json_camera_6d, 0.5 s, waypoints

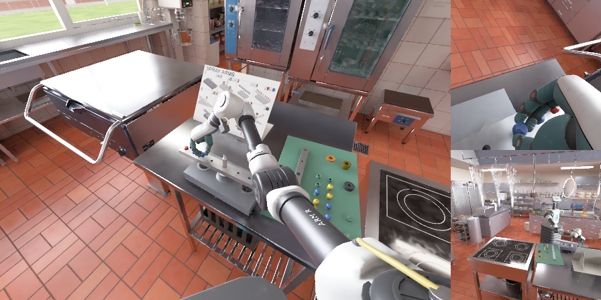R -87 11 727, 2 76 65, -100 3 -1, 9, tips 15 36 124, 23 61 125, 6 59 125, -10 43 55, -22 42 51. Base. Head -17 44. Camera 622, 0 -72 -69
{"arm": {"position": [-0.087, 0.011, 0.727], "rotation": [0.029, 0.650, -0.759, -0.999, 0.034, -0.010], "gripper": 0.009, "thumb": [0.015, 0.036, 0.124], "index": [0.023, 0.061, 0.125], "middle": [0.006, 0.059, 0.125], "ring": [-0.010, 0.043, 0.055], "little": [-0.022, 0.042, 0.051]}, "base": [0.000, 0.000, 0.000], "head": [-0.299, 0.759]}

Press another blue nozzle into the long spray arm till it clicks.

{"arm": {"position": [-0.088, 0.018, 0.733], "rotation": [0.026, 0.624, -0.781, -0.998, 0.063, 0.017], "gripper": 0.000, "thumb": [0.016, 0.057, 0.116], "index": [0.021, 0.048, 0.120], "middle": [0.006, 0.049, 0.121], "ring": [-0.010, 0.043, 0.056], "little": [-0.021, 0.041, 0.051]}, "base": [0.000, 0.000, -0.001], "head": [-0.298, 0.758]}
